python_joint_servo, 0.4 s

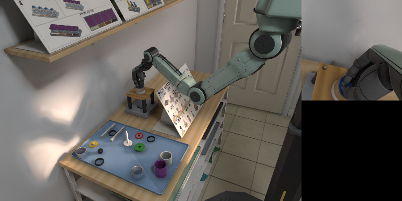R joints 5 35 85 -7 -84 11, 781 -65 190, 0 0 -100, 96 -29 0, 7, tips 19 41 148, 31 67 150, 8 67 149, -13 51 69. Torso joints 680. Base. Camera -70 902 877, 53 -66 -53, -80 -59 -6
arm.servo_j([0.082, 0.613, 1.478, -0.131, -1.460, 0.188])
arm.gripper.move(0.007)
arm.move_thumb(0.019, 0.041, 0.148)
arm.move_index(0.031, 0.067, 0.150)
arm.move_middle(0.008, 0.067, 0.149)
arm.move_ring(-0.013, 0.051, 0.069)
torso.move(0.680)
base.move(0.000, 0.000, 0.000)

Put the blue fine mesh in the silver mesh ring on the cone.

arm.servo_j([0.082, 0.652, 1.519, -0.130, -1.539, 0.178])
arm.gripper.move(0.011)
arm.move_thumb(0.020, 0.039, 0.148)
arm.move_index(0.031, 0.070, 0.150)
arm.move_middle(0.008, 0.070, 0.149)
arm.move_ring(-0.013, 0.050, 0.072)
